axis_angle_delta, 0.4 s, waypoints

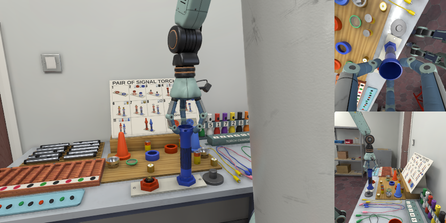R 364 -2 185, 0 0 -100, -92 38 0, 44, tips 0 -29 146, 27 15 146, -26 15 146. Base. Camera -134 303 351, 88 -43 -19, -45 -89 -3

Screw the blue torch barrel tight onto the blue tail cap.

rotation: 0.00 0.00 -1.00 49.1; gripper: 2.9; thumb: 0.0 1.3 -0.5; index: -1.9 -1.0 -0.8; middle: 1.9 -1.1 -0.8
base: 0.0 0.0 0.0
